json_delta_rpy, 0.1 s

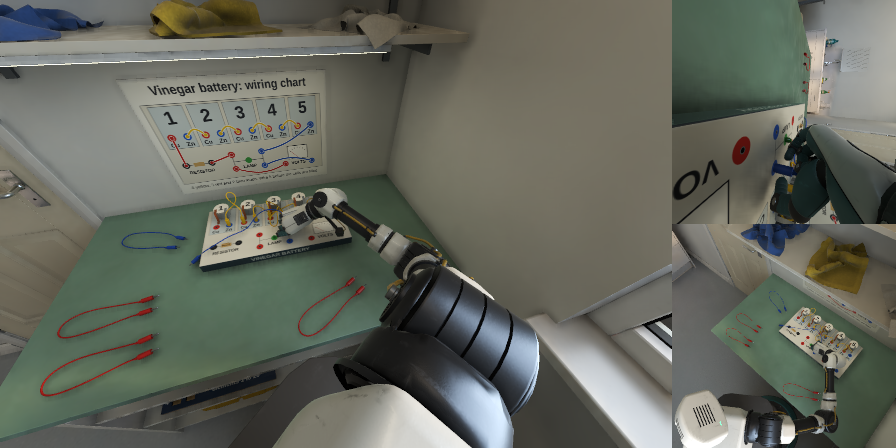R 534 -385 897, 74 -7 -67, 9 100 0, 14, tips 16 26 107, 17 67 108, 6 44 67, -10 41 58, -22 41 53. Base. Head -50 45. Camera 52 -68 1483, 44 -54 -72, -77 -64 1

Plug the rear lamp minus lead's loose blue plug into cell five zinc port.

{"arm": {"position": {"x": -1.9, "y": -0.2, "z": 8.8}, "rotation": {"roll": 0.1, "pitch": 0.4, "yaw": -0.5}, "grip": 0.13, "index": {"index_x": 0.0, "index_y": -1.2, "index_z": -0.2}, "middle": {"middle_x": 0.0, "middle_y": -0.1, "middle_z": 2.6}, "little": {"little_x": -0.1, "little_y": 0.1, "little_z": 1.2}}}
